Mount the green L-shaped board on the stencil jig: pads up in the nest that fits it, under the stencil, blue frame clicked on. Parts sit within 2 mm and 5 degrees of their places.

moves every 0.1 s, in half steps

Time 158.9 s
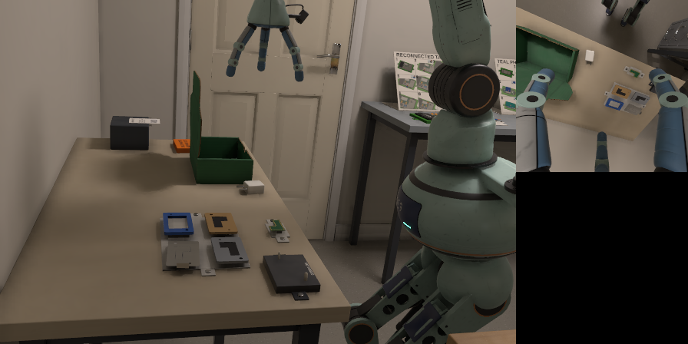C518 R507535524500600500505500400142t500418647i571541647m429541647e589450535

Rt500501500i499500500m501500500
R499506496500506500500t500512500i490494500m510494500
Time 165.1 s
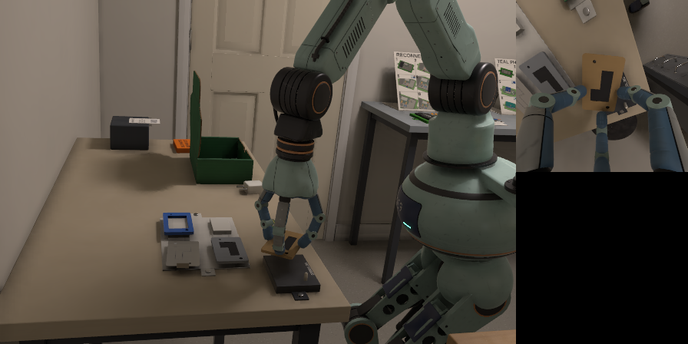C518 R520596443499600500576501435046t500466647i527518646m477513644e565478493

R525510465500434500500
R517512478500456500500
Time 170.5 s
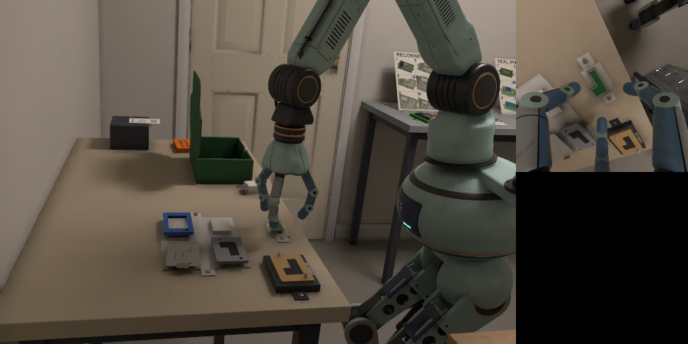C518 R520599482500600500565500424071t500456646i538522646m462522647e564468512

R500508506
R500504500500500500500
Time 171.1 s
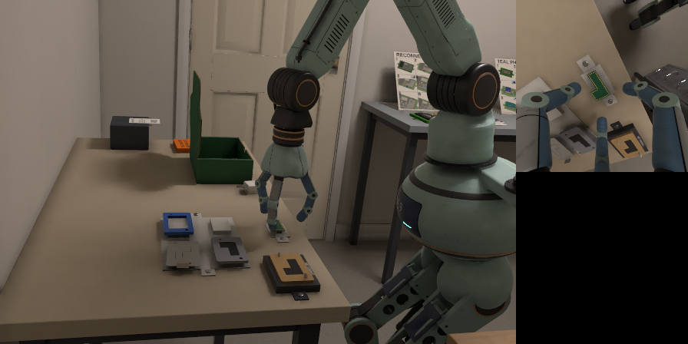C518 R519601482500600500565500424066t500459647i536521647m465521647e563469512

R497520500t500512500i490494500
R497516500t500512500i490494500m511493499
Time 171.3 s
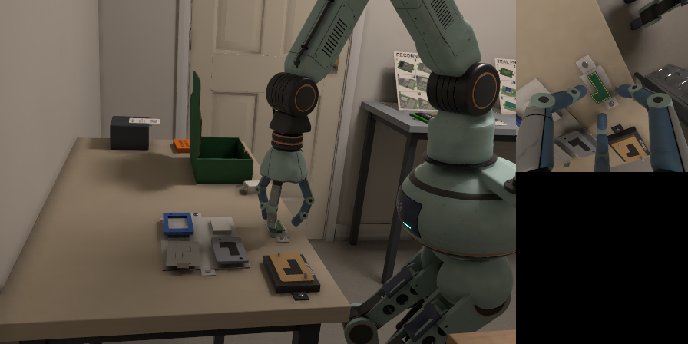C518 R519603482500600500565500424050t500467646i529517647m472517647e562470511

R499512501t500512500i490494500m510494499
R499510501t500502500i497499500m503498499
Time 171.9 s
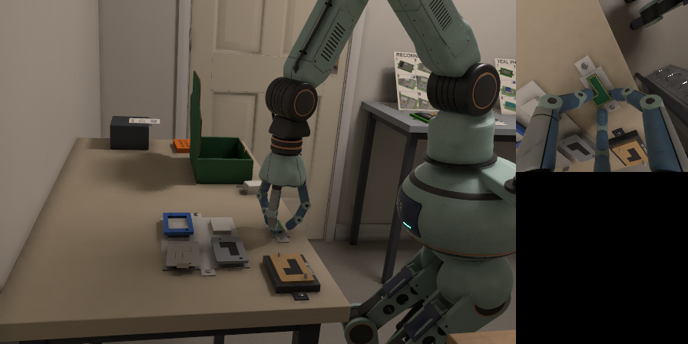C518 R519605482500600500565500424031t500476646i521512646m480512645e561472511

Rt500499500i499500500m499500500
Rt500501500i498499500m501499500
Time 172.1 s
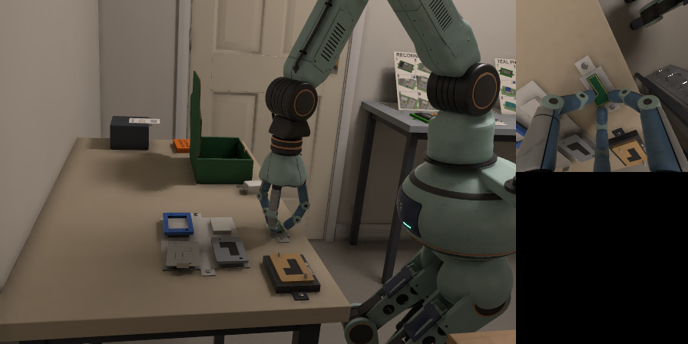C518 R519605482500600500565500424025t500479645i517510645m483510644e561472511

Rt500507502i495497502m505497502
Ri493496502m507496502
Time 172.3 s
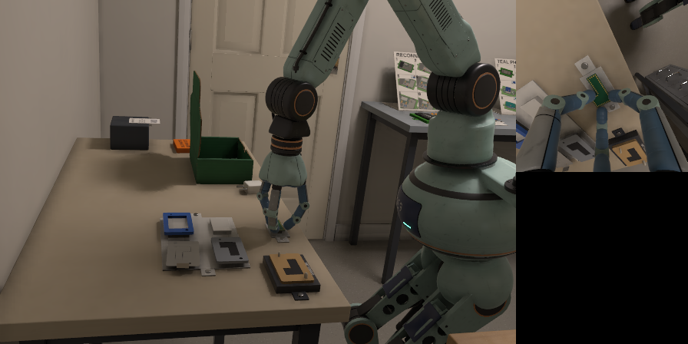C518 R519605482500600500565500424023t500480646i517510646m483510645e561472511

Rt500504501i497498501m503499501
Rt500501499i496498498m503498498
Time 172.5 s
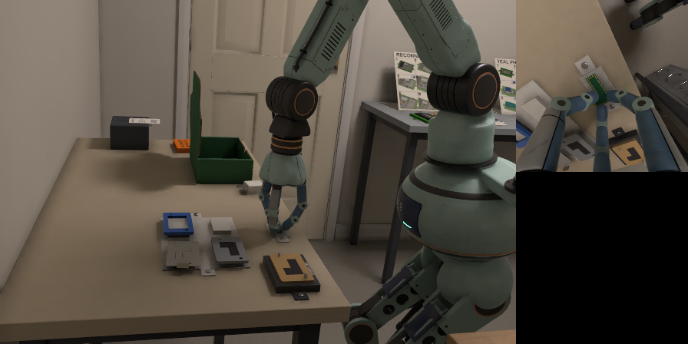C518 R519605482500600500565500424015t500485647i514508647m486508647e561471511

Rt500504499i493496497m506497498
Rt500504499m505497498
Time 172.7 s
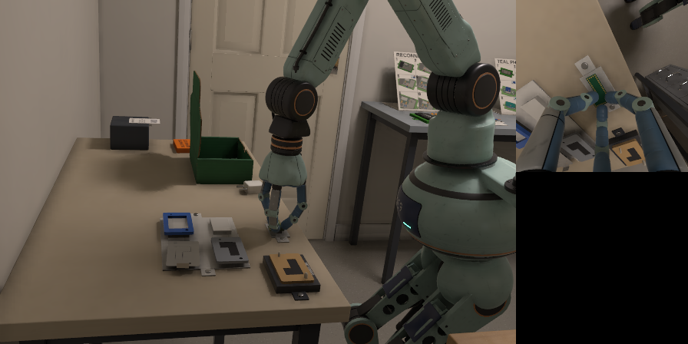C518 R519605482500600500565500424013t500486646i512507646m487508646e561472511

hold
hold
R501478499
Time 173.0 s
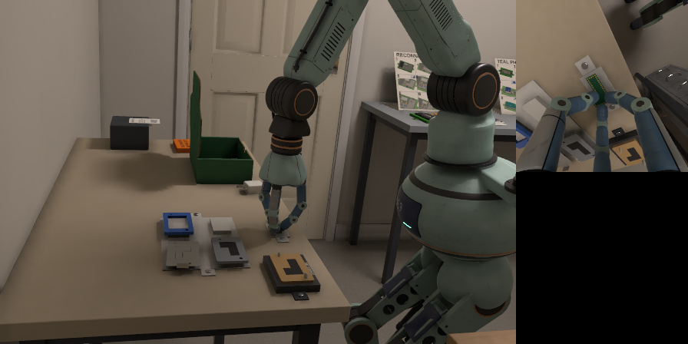C518 R519605482500600500565500424012t500486647i511507646m487508647e561471511

R502456493
R503454472500498500500
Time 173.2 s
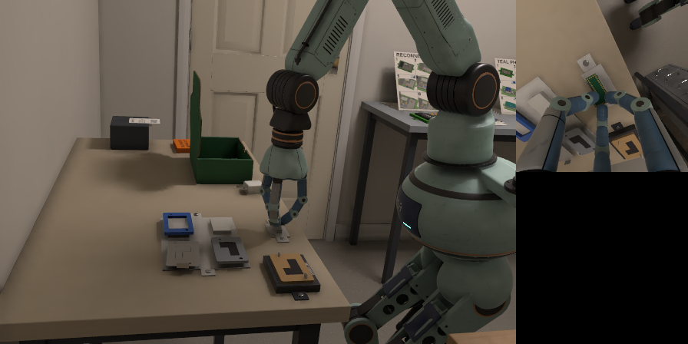C518 R519600482500600500565500424012t500486647i511507647m487508647e563469512

R505466445497498500500
R508484411493498501500
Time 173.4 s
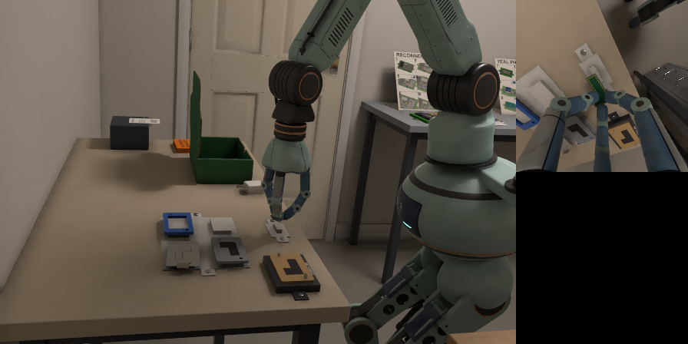C518 R519596476499600499566500425012t500486647i511507647m487508647e565468511

R513494384491498503500
R516500370490500501500
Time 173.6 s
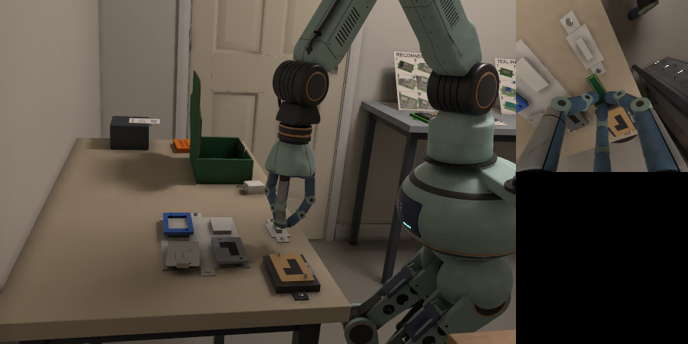C518 R521596464498600496567498425012t500486647i511507647m487508647e566469505

R515502371490500501500
R513506390490498501500
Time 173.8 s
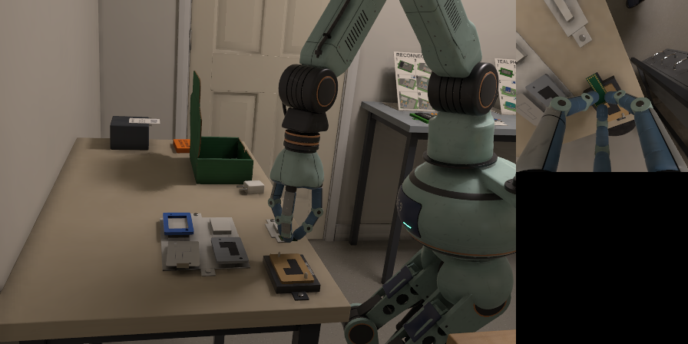C518 R522596450498600493566496425012t500486647i511507647m487508647e566473499

R508510417493498501500
R505516451
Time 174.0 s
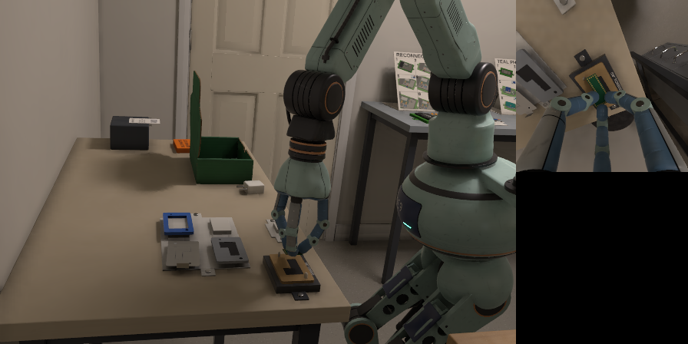C518 R523596442498600491567495426012t500486647i511507647m487508647e566476494

R503520477496500501500
R500518494
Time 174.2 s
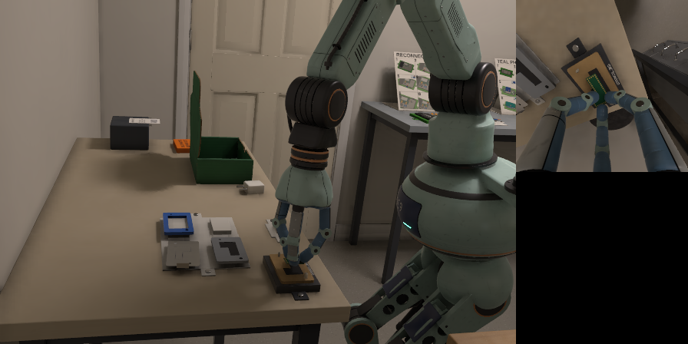C518 R524599437497599490567494426012t500486647i511507647m487508647e566477493

R500514500
hold
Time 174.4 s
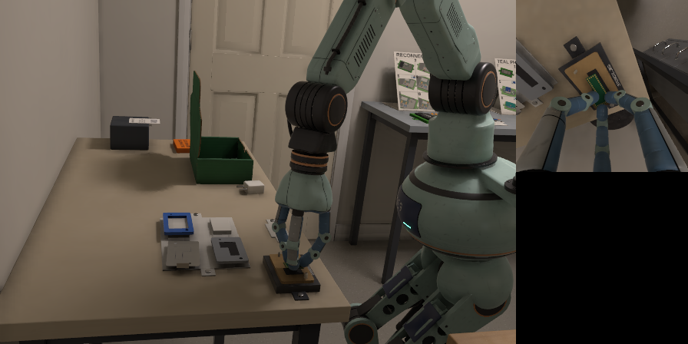C518 R524600437497599489567494426012t500486647i511507647m487508647e565478492

R500502500
hold
hold
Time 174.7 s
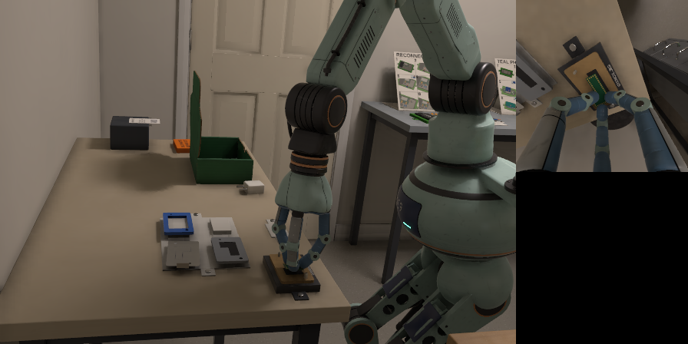C518 R524601437497599489567494426012t500486647i511507647m487508647e565478492

R500504503497496497500
R501508504496492496500
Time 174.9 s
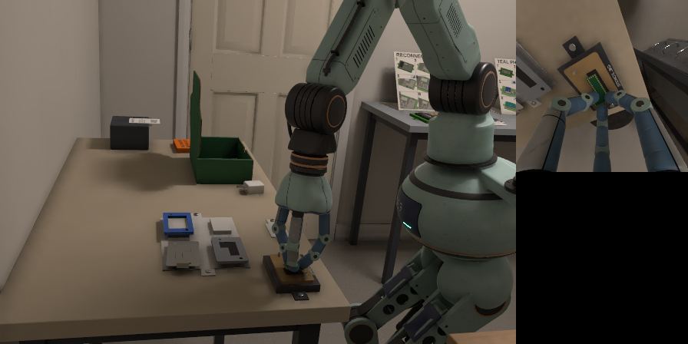C518 R524601437498599488568493427012t500486647i511507647m487508647e565478492

R501508504
R501506501
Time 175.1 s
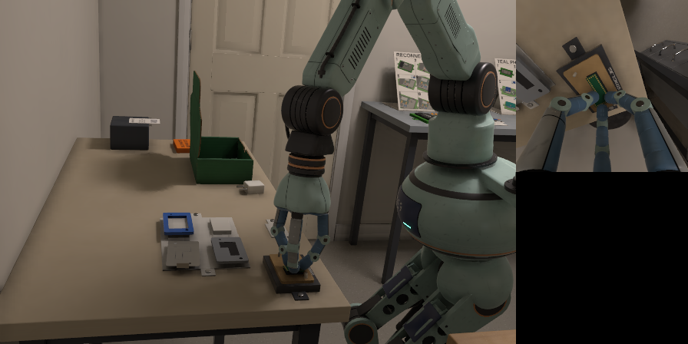C518 R524602438499599487569491429012t500486647i511507647m487508647e564479493

R501504501
R501504501501502499500
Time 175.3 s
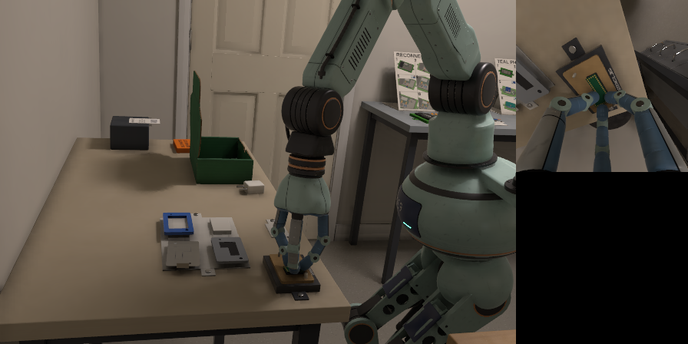C518 R524602438499599487569491429012t500486647i511507647m487508647e564479493

R501502501
R501502501501498499500
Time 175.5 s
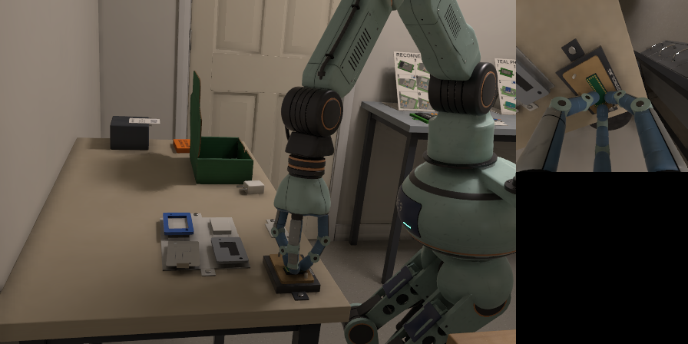C518 R524602438500599488569492428012t500487646i511507647m487508647e564479492

R501504501504498496500
R500504500506498494500
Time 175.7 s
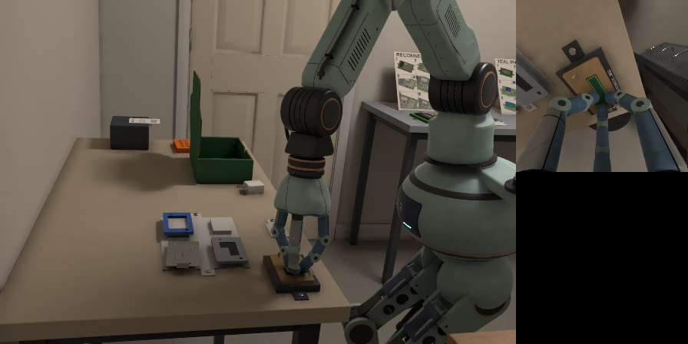C518 R524602438500599489570492429012t500487646i511507647m487508647e564480492

hold
hold
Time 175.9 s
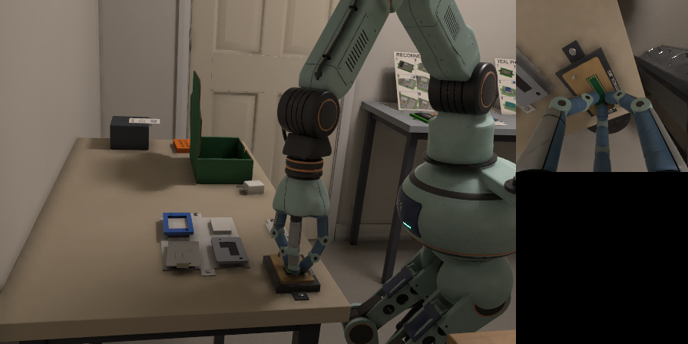C518 R524603438502600491570492429012t500487646i511507647m487508647e564480492

Rt500502499i497498498
Rt500496500i502501499m499500499
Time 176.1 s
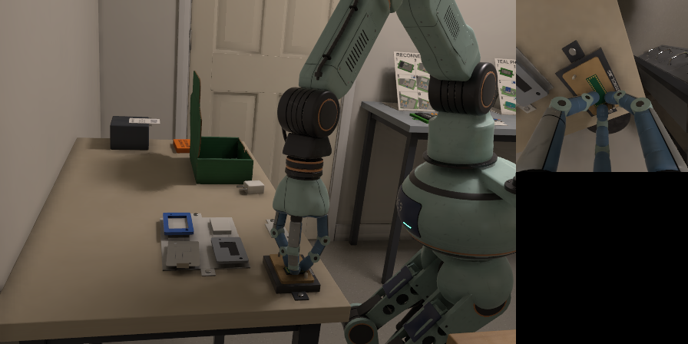C518 R524603438502600491570492429012t500486646i511507646m487508647e564480492

Rt500486500i513507500m489506500
Rt500481500i519510500m482509500
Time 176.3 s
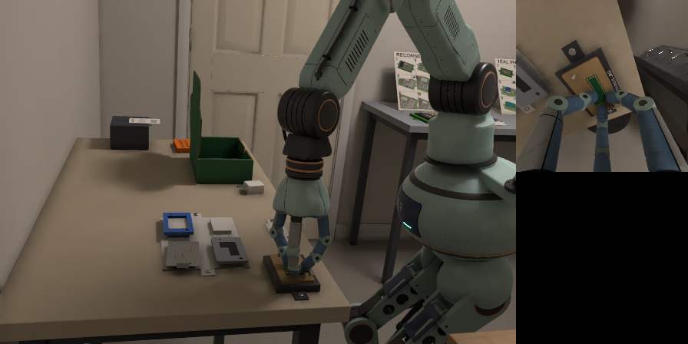C518 R524603438502600491570492429023t500481645i516510646m483510646e564481492

Rt500478501i518510501m483509500
Rt500481501m489506500
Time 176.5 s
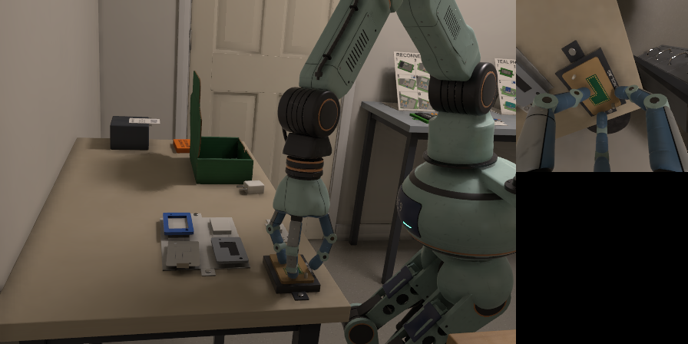C518 R524603438502600491570492429043t500472645i526515646m473515647e564480492

Rt500485501
Rt500489501
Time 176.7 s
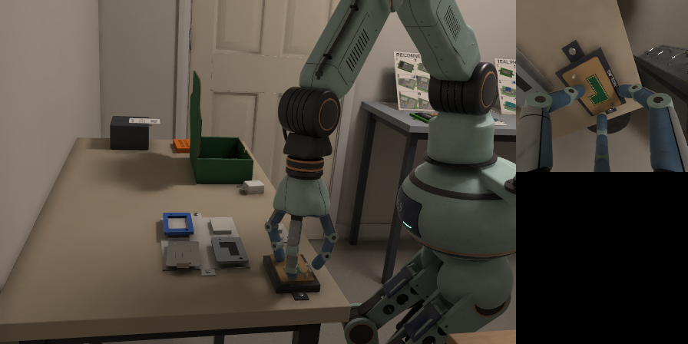C518 R524602438502600491570492429057t500462646i531518647m469518646e564480492

Rt500492501
R499500501
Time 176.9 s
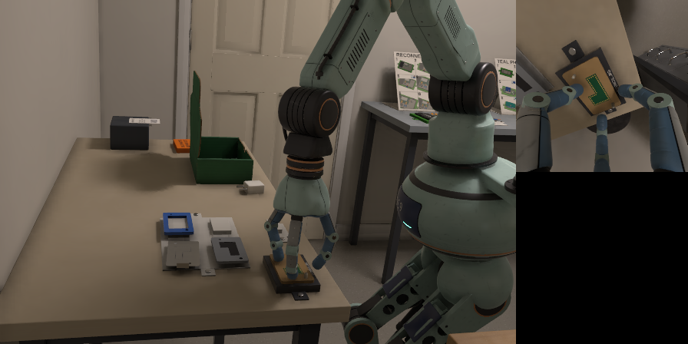C518 R524602438502600491570492429059t500460646i531518647m469518647e564480492

R499496501501500499500t500496501
R500486500510500502500t500499501
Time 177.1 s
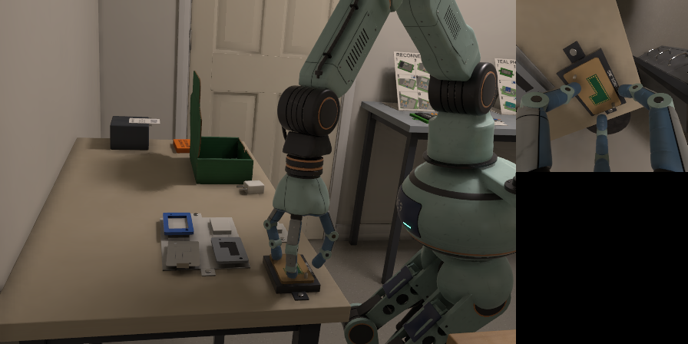C518 R524602438503600492570492429061t500457646i531518647m469518647e564480492

R500476497517500506500t500504500
R500472497513500504500t500506500
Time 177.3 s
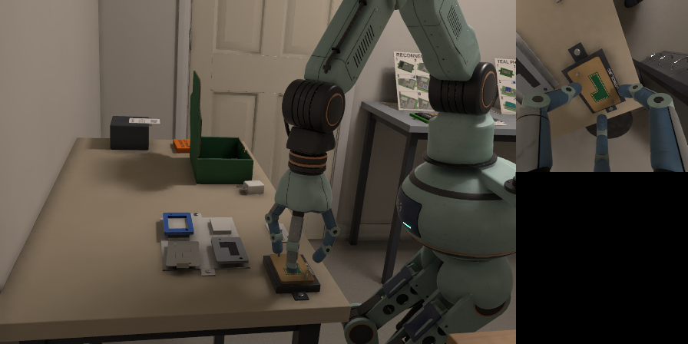C518 R524599438501600498570498429060t500458647i531518647m469518647e565480490

R501474499t500506500
R500484500
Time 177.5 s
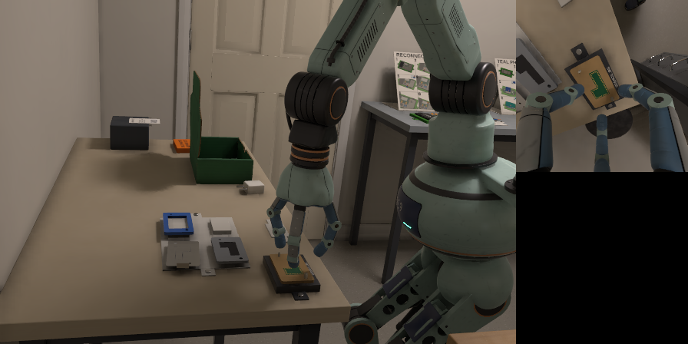C518 R524596438500600500570500429057t500463647i531518647m469518647e566479491

hold
hold
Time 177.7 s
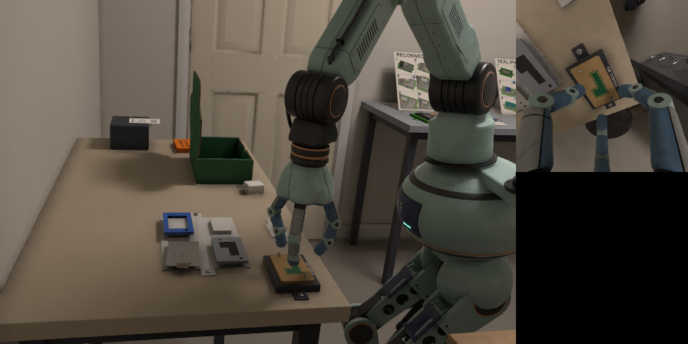C518 R524596438500600500570500429056t500464647i531518647m469518647e566478491

R491498503500512500500t500494500i505503500m495503500
R482496507500528500500t500493500i507504500m494504500
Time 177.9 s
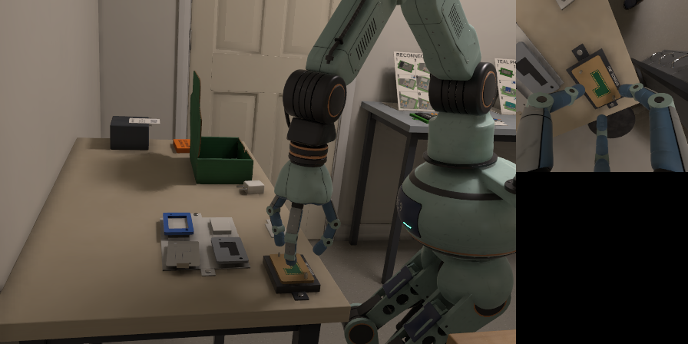C518 R524596438500600500567500426058t500463647i532518647m468518647e566479491

R467496509500552500500
R453498512500576500500
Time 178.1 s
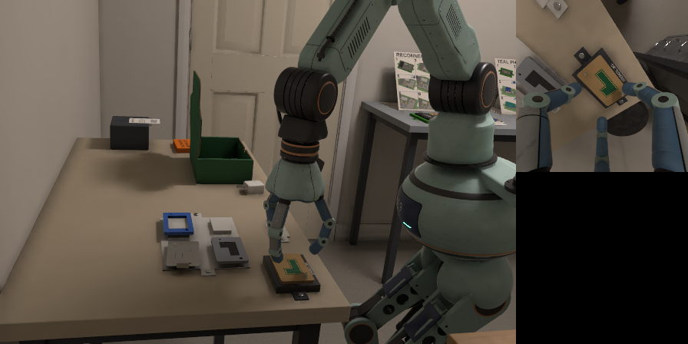C518 R519595440500600500546500411069t500457647i537521647m464521646e565479491

R439500518500596500500
R432500522500610500500
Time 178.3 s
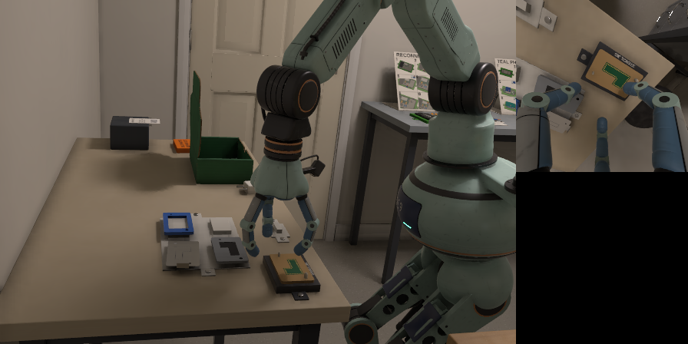C518 R512595442500600500509500400070t500457647i538522647m463522646e562482492

R429500522500616500500
R429502522500616500500
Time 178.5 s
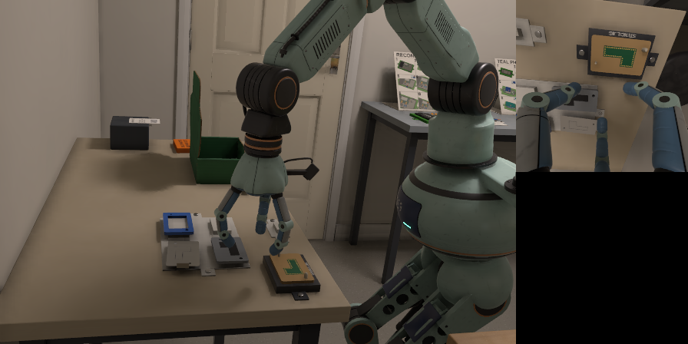C518 R504595444501600500466500406070t500457647i538522647m463522646e559485493

R429500522500616500500
R429500522500616503500
